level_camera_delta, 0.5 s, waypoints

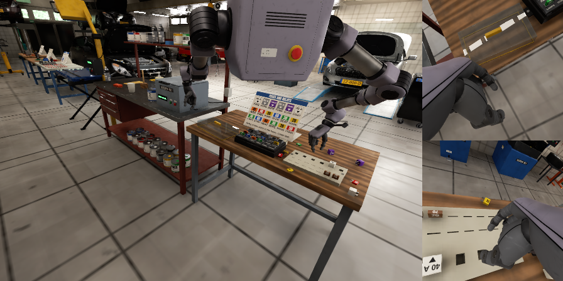R 625 534 981, 11 99 -11, -98 8 -20, 24, tips 15 20 124, 23 73 126, 5 44 74, -11 40 67, -27 37 60. L -141 413 1311, -27 82 -51, -57 -56 -60, 24, tips 15 -20 124, 23 -73 125, 5 -44 74, -11 -40 66, -27 -38 59. Base. Camera 631, 2 46 89, 100 -4 0

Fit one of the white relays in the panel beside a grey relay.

R574499449508450518501t500500500i500500500m500500500r500499500l500500500 L500500500500500500501t500500500i500500500m500500501r500500500l500500499 B500500500
